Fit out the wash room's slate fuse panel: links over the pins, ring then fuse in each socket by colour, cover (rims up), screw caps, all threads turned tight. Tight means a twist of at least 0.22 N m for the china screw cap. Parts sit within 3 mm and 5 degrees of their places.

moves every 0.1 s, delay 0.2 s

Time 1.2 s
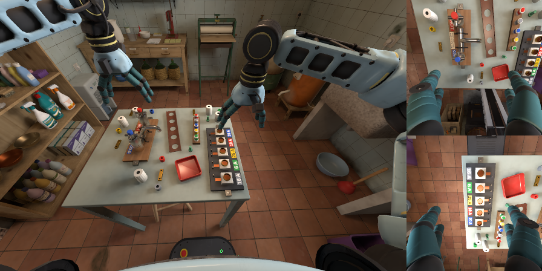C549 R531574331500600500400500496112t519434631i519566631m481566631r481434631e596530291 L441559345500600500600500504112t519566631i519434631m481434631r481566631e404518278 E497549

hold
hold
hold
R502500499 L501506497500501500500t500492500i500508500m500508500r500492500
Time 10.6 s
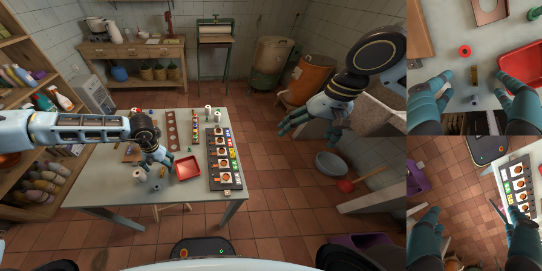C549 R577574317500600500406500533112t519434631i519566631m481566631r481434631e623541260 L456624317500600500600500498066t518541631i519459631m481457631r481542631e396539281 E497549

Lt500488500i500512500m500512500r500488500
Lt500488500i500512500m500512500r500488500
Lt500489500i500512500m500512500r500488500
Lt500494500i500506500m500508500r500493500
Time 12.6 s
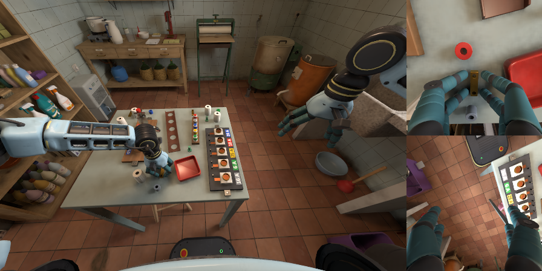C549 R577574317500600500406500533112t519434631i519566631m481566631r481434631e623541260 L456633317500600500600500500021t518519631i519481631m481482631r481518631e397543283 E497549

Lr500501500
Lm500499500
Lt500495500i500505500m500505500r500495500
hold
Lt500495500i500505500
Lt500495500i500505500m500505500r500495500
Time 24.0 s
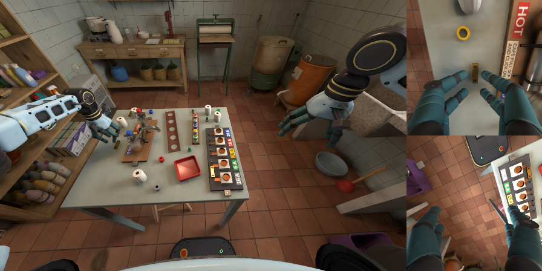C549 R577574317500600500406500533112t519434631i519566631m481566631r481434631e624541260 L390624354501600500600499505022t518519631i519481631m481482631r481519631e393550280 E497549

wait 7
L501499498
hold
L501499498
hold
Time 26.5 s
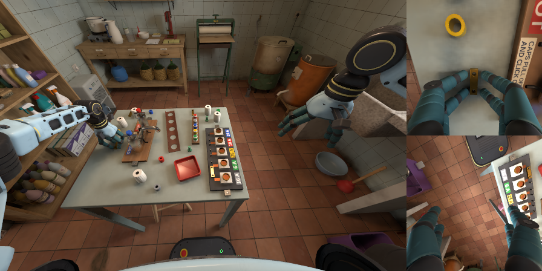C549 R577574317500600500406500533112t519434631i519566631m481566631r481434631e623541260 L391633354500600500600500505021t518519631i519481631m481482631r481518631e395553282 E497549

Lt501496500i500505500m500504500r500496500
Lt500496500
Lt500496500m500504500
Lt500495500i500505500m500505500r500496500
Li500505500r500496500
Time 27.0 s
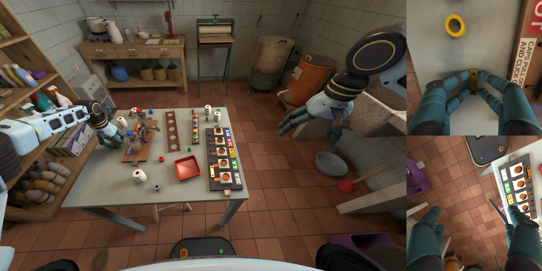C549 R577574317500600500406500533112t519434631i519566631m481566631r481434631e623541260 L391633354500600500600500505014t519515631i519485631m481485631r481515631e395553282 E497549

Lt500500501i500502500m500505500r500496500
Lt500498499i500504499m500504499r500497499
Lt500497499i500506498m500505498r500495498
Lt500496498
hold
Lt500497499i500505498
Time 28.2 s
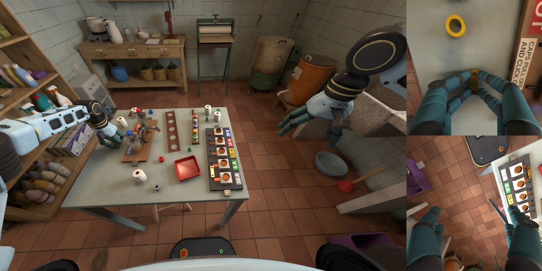C549 R577574317500600500406500533112t519434631i519566631m481566631r481434631e624541260 L391633354499600500600501505010t519513631i519487631m481487631r481513631e395553281 E497549

L500476499
L500478498
L501486499
L500493499
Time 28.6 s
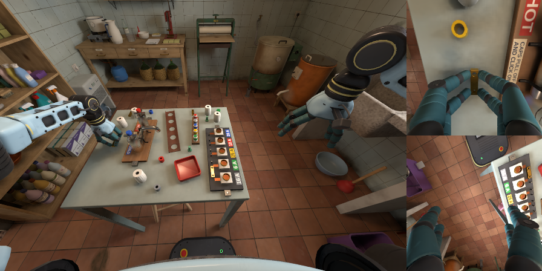C549 R577573317500600500406500533112t519434631i519566631m481566631r481434631e624541260 L391626354499600500600500505010t519513631i519487631m481487631r481513631e393550280 E497549

hold
hold
hold
L501494499
L503487499
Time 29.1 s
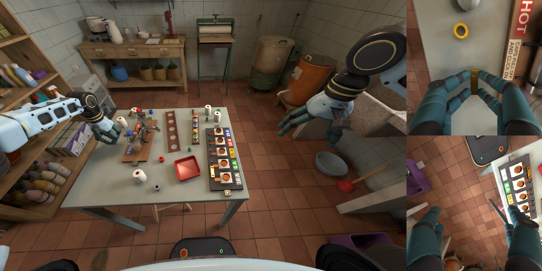C549 R577573317500600500406500533112t519434631i519566631m481566631r481434631e624541260 L391625354500600500600500505010t519513631i519487631m481487631r481513631e393549280 E497549

L509475501
L515464502
L522454504
L528449505
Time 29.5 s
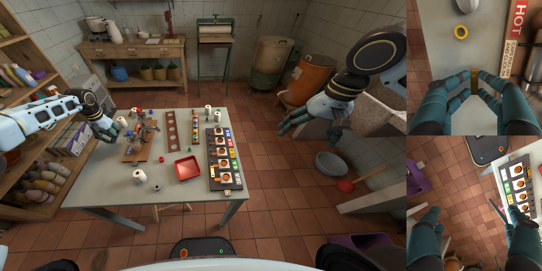C549 R577573317500600500406500533112t519434631i519566631m481566631r481434631e624541260 L393619354500600500600500505010t519513631i519487631m481487631r481513631e393546279 E497549

L535450506
L540456506
L547467506
L553477506e521487515
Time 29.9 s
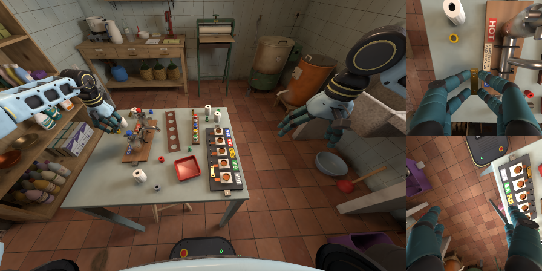C549 R577573317500600500406500533112t519434631i519566631m481566631r481434631e624541260 L403602357499600501600501505010t519513631i519487631m481487631r481513631e395539281 E497549

L559488505e523491516
L563495503e525493517
L565498500e525495516
L565499497e526495515
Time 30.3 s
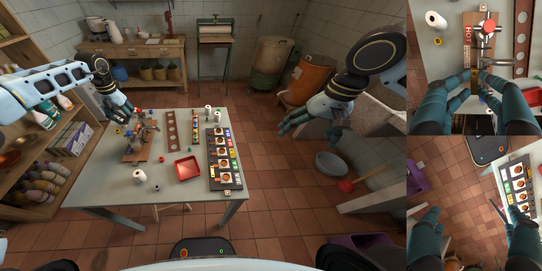C549 R577574317500600500406500533112t519434631i519566631m481566631r481434631e624541260 L422595359499600500600501505010t519513631i519487631m481487631r481513631e402535286 E497549

L564501493
L563504490
L561509486
L558514482
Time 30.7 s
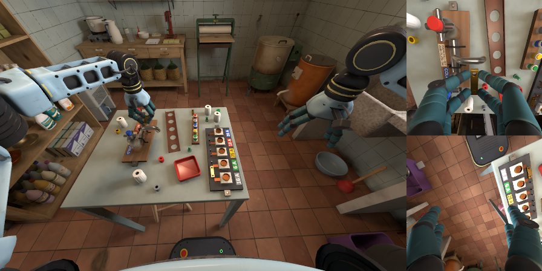C549 R577574317500600500406500533112t519434631i519566631m481566631r481434631e623541260 L445595358499600500600501505010t519513631i519487631m481487631r481513631e411533290 E497549

L556519478
L554523475
L553526474
L553527474
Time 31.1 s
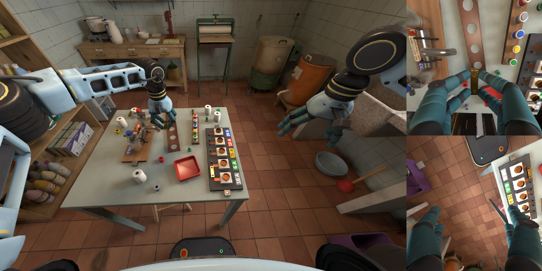C549 R577573317500600500406500533112t519434631i519566631m481566631r481434631e623541260 L466601352499600500600501505010t519513631i519487631m481487631r481513631e418535294 E497549

L553527473e528508509
L552527473e532508509
L552527473
L551527473
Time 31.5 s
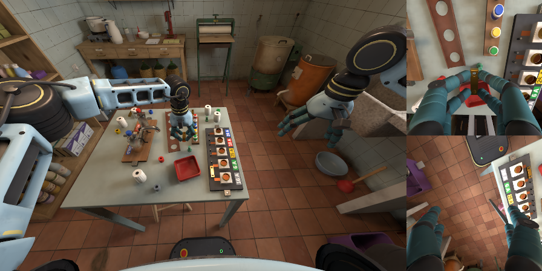C549 R577574317500600500406500533112t519434631i519566631m481566631r481434631e623541260 L485610343499600500600501505010t519513631i519487631m481487631r481513631e428537297 E497549

L547524475
L542521478
L531515483
L521510489
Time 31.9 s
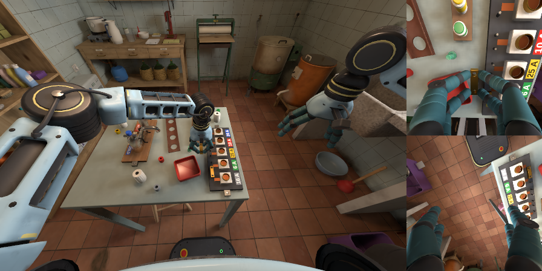C549 R577574317500600500406500533112t519434631i519566631m481566631r481434631e623541260 L502620334499600500600501505010t519513631i519487631m481487631r481513631e440542299 E497549

L510505493
hold
hold
hold
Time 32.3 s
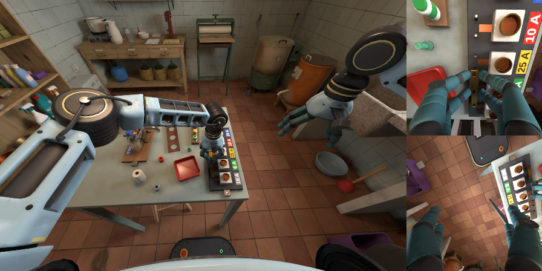C549 R577574317500600500406500533112t519434631i519566631m481566631r481434631e623541260 L510624331499600500600501505010t519513631i519487631m481487631r481513631e444544299 E497549

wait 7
L498499500
hold
hold
L499500499
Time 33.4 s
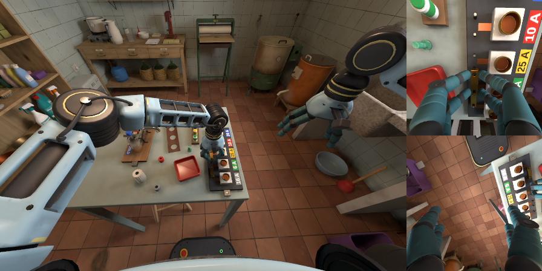C549 R577574317500600500406500533112t519434631i519566631m481566631r481434631e623541260 L510624331500600500600500505010t519513631i519487631m481487631r481513631e444544299 E497549

hold
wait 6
L499501499500501500500
L499503498
L499506498500502500500
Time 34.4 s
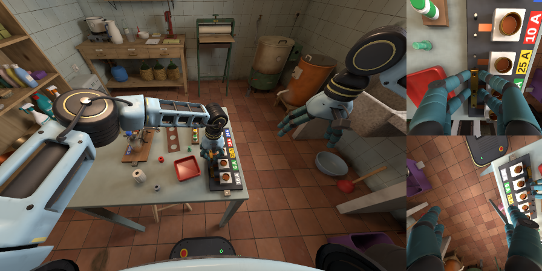C549 R577574317500600500406500533112t519434631i519566631m481566631r481434631e623541260 L510624331500600500600500505010t519513631i519487631m481487631r481513631e444544299 E497549

L499508499
L499510499
L499511499
L499510499
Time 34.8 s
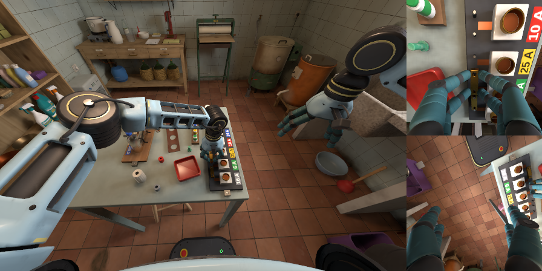C549 R577574317500600500406500533112t519434631i519566631m481566631r481434631e623541260 L510627331499600500600501503010t519513631i519487631m481487631r481513631e445545300 E497549

L499508499
L499505499
hold
hold
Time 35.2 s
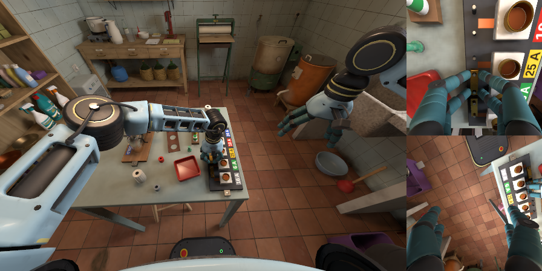C549 R577574317500600500406500533112t519434631i519566631m481566631r481434631e623541260 L510630331499600500600501503010t519513631i519487631m481487631r481513631e445547300 E497549

hold
Lt500498500i500504499m500504499r500496499
Lt500499500i500501500m500501500r500499500
Lt500501500i500499500m500499500r500501500
Lt500504500i500497500m500497500r500503500
Lt500505500i500496500m500496500r500504500
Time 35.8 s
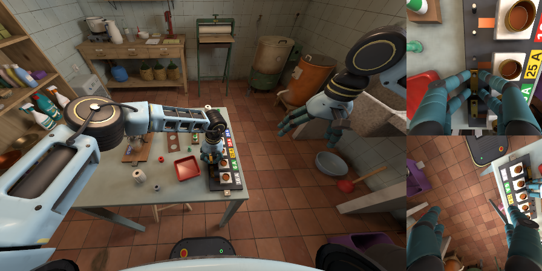C549 R577574317500600500406500533112t519434631i519566631m481566631r481434631e623541260 L510630331499600500600501503011t519514631i519486631m481486631r481514631e446547300 E497549

hold
Lt500503500
Lt500503500
L500498499r500502500
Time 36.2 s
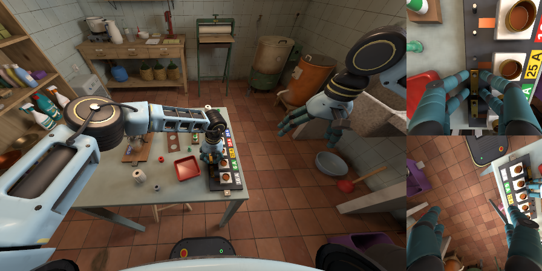C549 R577574317500600500406500533112t519434631i519566631m481566631r481434631e623541260 L510630331499600500600501503018t519517631i519482632m481483631r481517631e446547300 E497549

L500493499
L500487499t500503501
L499480499
L499475499t500500501m500499500
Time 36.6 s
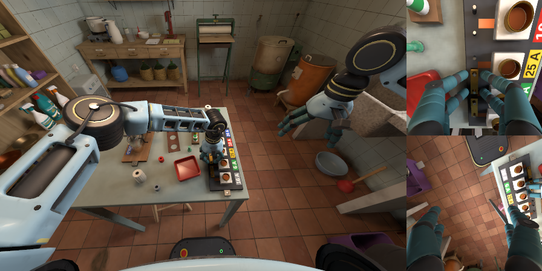C549 R577574317500600500406500533112t519434631i519566631m481566631r481434631e623541260 L510628331500600500600500503021t519519631i519482632m481482631r481519631e445546300 E497549

L499475499t500499500
L499479499
L499487498
hold
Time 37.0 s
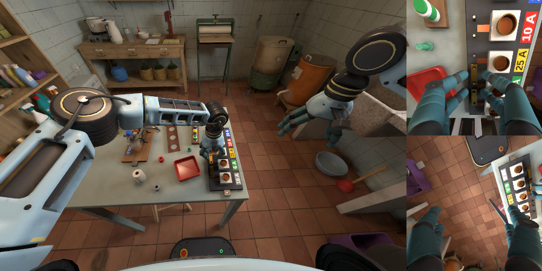C549 R577574317500600500406500533112t519434631i519566631m481566631r481434631e623541260 L510620331500600500600500503021t519519631i519482632m481481632r481519631e444542299 E497549

hold
hold
hold
B500501495
B500504487
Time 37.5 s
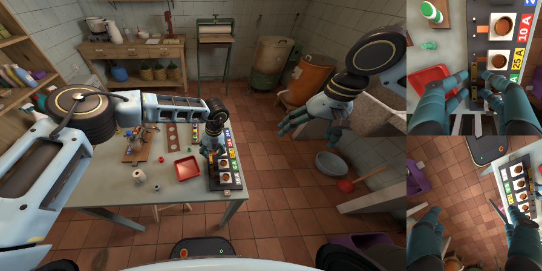C549 R577574317500600500406500533112t519434631i519566631m481566631r481434631e623541260 L510619331499600500600501503021t519519631i519482632m481481632r481519631e444541299 E497549

B500508477
B500511468
B500514460
B500517452
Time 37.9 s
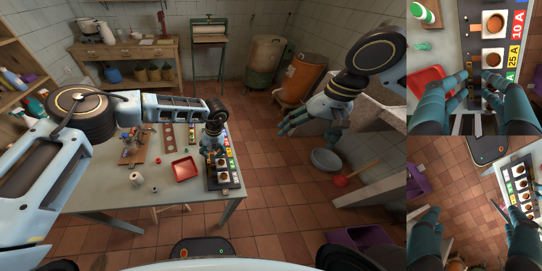C549 R577574317500600500406500533112t519434631i519566631m481566631r481434631e623541260 L509619331499600500600501503021t519519631i519482632m481481632r481519631e443541299 E497549

B500519444
B500521438
B501523432
B501524427
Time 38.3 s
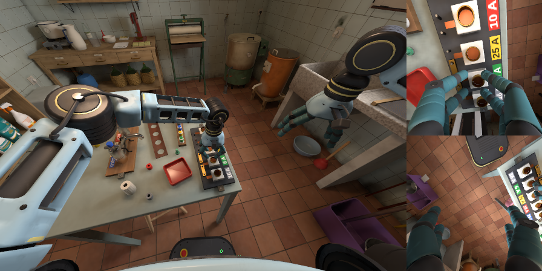C549 R577574317500600500406500533112t519434631i519566631m481566631r481434631e623541260 L510619331499600500600501503021t519519631i519482632m481481632r481519631e443541299 E497549

B501525424
B501527422
B501527420
B501527420
